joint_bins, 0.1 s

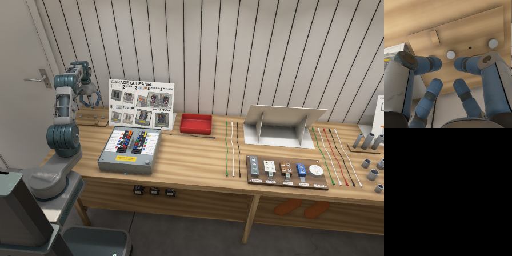R joints 13 -23 50 58 -1 72 -17, 717 59 930, -1 0 -100, 88 48 -1, 33, tips 0 -26 157, 26 0 157, 0 26 158, -26 0 158. Torso joints 595. Base. Camera -635 -696 1939, 76 6 -65, 9 -100 1

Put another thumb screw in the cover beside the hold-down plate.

128 128 133 130 128 121 128 53 128 128 128 128 128 128 128 128 128 128 128 128 128 128 128 128
